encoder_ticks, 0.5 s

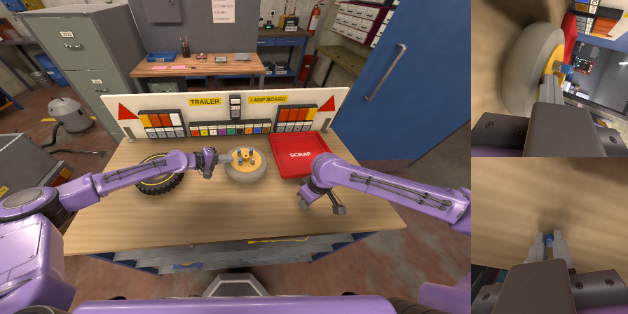R joints 102 74 69 130 -63 -98 56, 384 -261 21, -1 0 -100, 48 -88 0, 15. L joints 79 49 84 102 -45 -15 39, 566 16 71, 38 -85 -36, 14 -33 93, 0. Torso joints 734. Base. Head -1 48. Camera 127 -1 569, 67 -1 -74, -1 -100 0
3213,2890,2837,3528,1331,936,2691,15,2942,2601,3001,3208,1531,1872,2492,0,734,0,0,2048,2039,2595

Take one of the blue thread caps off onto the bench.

3204,2888,2830,3524,1312,953,2683,0,2949,2595,2986,3201,1526,1867,2501,0,733,0,0,2048,2039,2595
